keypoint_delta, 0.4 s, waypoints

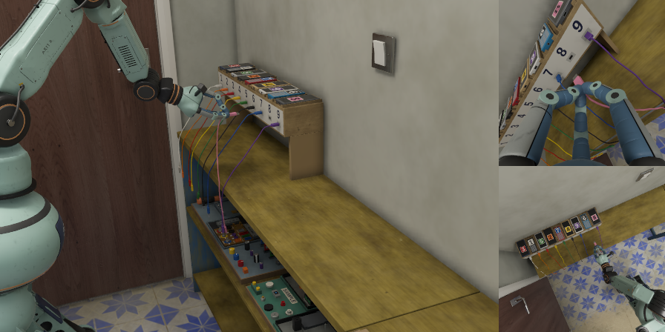R -100 486 1652, 85 46 26, -39 88 -28, 0, tips 0 -4 146, 8 3 147, -7 2 147. Base. Camera 1460, -2 37 93, 100 5 0

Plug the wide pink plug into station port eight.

R549528517503491503504492505t500504498i491496495m509497496 B500500500
